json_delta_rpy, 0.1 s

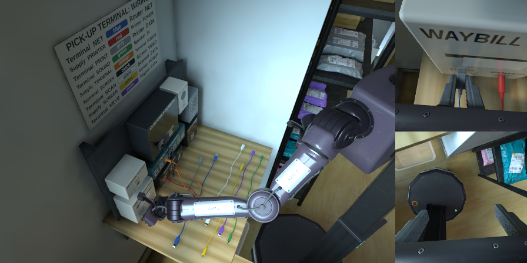R 263 -20 109, 2 -17 -99, 35 -92 16, 110. L 366 758 59, 47 32 -82, 56 -83 0, 15. Base. Camera -182 835 1110, 59 -35 -73, -51 -86 0

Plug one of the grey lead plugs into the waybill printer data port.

{"left": {"grip": 0.29}}
